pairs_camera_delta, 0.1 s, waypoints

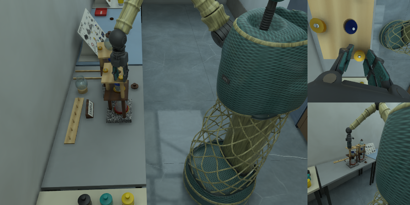R -180 -143 1416, -2 72 69, 97 18 -16, 39. Base. Camera 1972, 2 -72 -69

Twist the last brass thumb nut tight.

rotation rx=+0.1 ry=-4.0 rz=-3.8 | base forward=+0 left=+0 turn_left=+0.0
